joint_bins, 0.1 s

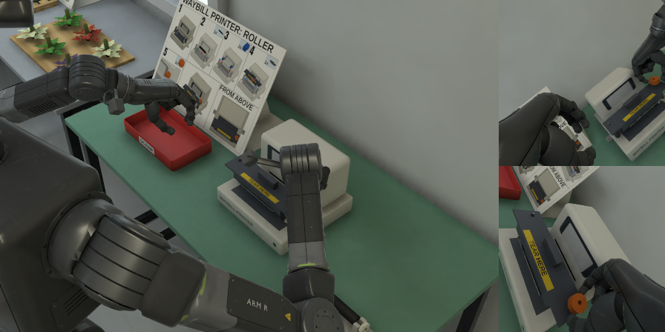R joints 35 34 -34 102 38 -76 16, 514 -186 126, -1 0 -100, 94 35 -1, 19, tips 16 23 124, 15 71 125, 7 44 70, -10 40 62, -21 40 56. L joints 42 42 -43 125 38 -65 36, 461 88 241, 25 -24 -94, -83 44 -34, 28, tips 15 -25 124, 23 -68 125, 7 -68 125, -10 -40 66, -21 -39 60. Torso joints 363. Base. Camera -303 -647 1052, 61 44 -66, 58 -81 -1

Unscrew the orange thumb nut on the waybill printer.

128 116 125 129 97 105 164 46 127 132 128 128 126 128 127 128 130 128 128 130 128 127 130 128 128 128 128 128 128 128 74 128 128 128 128 128 128 128 128 128 128 128 128 128 128 128 128 128 128 128
